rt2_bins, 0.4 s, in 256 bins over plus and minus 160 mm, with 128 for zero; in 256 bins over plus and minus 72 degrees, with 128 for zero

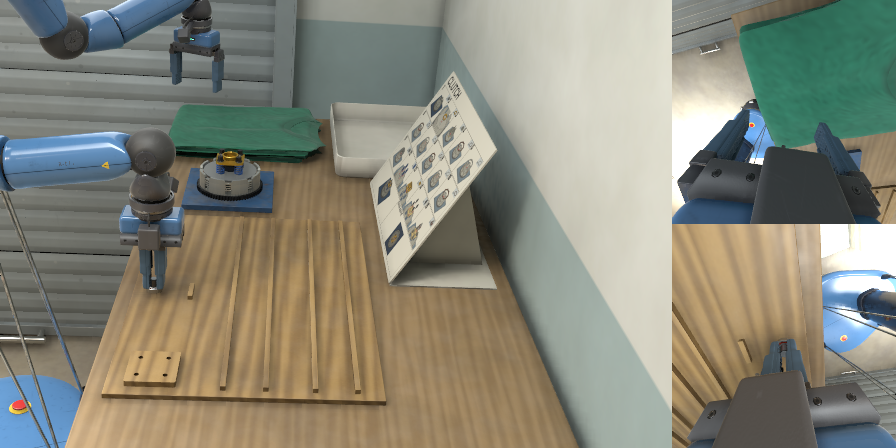R 299 -310 35, 0 0 -100, -93 36 0, 11. L 553 352 137, 0 0 -100, 72 -70 0, 94. Base. Camera 43 -1519 777, 38 80 -46, 91 -40 7

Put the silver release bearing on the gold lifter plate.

0 153 165 152 128 128 140 255 128 128 128 128 128 128 0 128 128 128
